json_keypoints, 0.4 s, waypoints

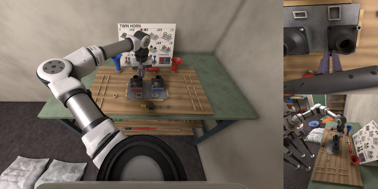R 753 2 960, 0 0 -100, -18 98 0, 9. Base. Head 0 52. Camera 245 0 1424, 61 0 -79, 0 -100 0
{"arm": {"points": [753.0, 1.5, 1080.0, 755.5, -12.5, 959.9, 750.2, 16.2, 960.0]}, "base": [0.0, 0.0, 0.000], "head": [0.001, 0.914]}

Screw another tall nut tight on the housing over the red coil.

{"arm": {"points": [753.3, 2.3, 1080.0, 744.6, -7.6, 960.0, 763.0, 11.4, 960.0]}}
